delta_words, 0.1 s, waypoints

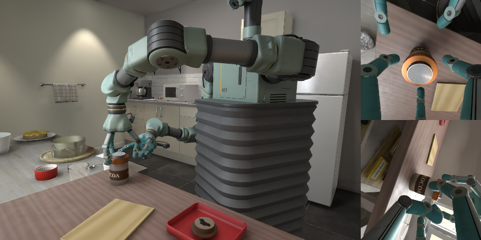R -166 284 816, -18 35 -92, -39 -88 -26, 77, tips 0 28 102, 23 13 147, -73 42 145. L -214 241 730, 0 100 0, 98 0 18, 91, tips 0 54 146, 47 -26 146, -45 -27 146. Base. Camera 341, 0 16 99, 100 0 0

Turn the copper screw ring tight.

R right 7 up 53 away 44 tipaway 0 close 1t500500499i500501500m500500500 L right 29 up 44 near 10 tipaway 2 tipleft 7 open 20t500510500i508494501m490495501 B501500500
